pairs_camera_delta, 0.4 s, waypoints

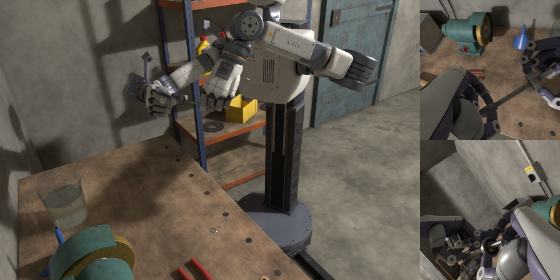R -70 -103 831, 93 25 -25, -31 25 -92, 16, tips 17 25 107, 17 67 108, 6 45 63, -10 42 56, -22 42 51. L -2 -82 817, -16 65 74, 41 -64 65, 2, tips 18 -33 107, 19 -55 110, 6 -45 62, -10 -43 56, -22 -42 51. Base. Camera 1015, -7 -87 -49

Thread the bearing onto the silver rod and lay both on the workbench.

R: position x=+3 y=+1 z=-1 rotation rx=+0.0 ry=+0.0 rz=+0.1 grip=-15 thumb thumb_x=+0 thumb_y=+10 thumb_z=-4 index index_x=+2 index_y=-10 index_z=-4 middle middle_x=+0 middle_y=+0 middle_z=+0 ring ring_x=+0 ring_y=+0 ring_z=+0 little little_x=+0 little_y=+0 little_z=+0 | L: position x=+0 y=+0 z=+0 grip=-2 thumb thumb_x=+1 thumb_y=-18 thumb_z=-12 index index_x=+5 index_y=+21 index_z=-17 middle middle_x=+0 middle_y=+0 middle_z=+0 ring ring_x=+0 ring_y=+0 ring_z=+0 little little_x=+1 little_y=+0 little_z=+0 | base forward=+0 left=+0 turn_left=+0.0
